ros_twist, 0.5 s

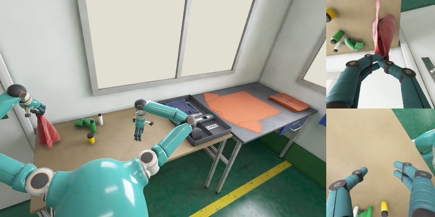R 370 -241 952, -1 0 -100, -89 46 1, 59, tips 0 -39 145, 12 37 147, -12 38 147. L 548 334 1080, 50 -2 -86, 5 100 0, 0, tips 0 3 141, 12 -6 144, -12 -7 145. Base. Camera -456 -79 1727, 78 -28 -55, -29 -95 8

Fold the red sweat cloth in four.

right_twist: {linear: {x: 0.000, y: 0.000, z: 0.000}, angular: {x: 0.00, y: 0.00, z: 0.00}}
right_gripper: {position: 0.060}
right_thumb: {thumb_x: 0.000, thumb_y: 0.000, thumb_z: 0.000}
right_index: {index_x: 0.000, index_y: 0.000, index_z: 0.000}
right_middle: {middle_x: 0.000, middle_y: 0.000, middle_z: 0.000}
left_twist: {linear: {x: 0.000, y: 0.000, z: 0.000}, angular: {x: 0.00, y: 0.00, z: 0.00}}
left_gripper: {position: 0.000}
left_thumb: {thumb_x: 0.000, thumb_y: 0.000, thumb_z: 0.000}
left_index: {index_x: 0.000, index_y: 0.000, index_z: 0.000}
left_middle: {middle_x: 0.000, middle_y: 0.000, middle_z: 0.000}
cmd_vel: {linear: {x: 0.000, y: 0.000}, angular: {z: 0.000}}
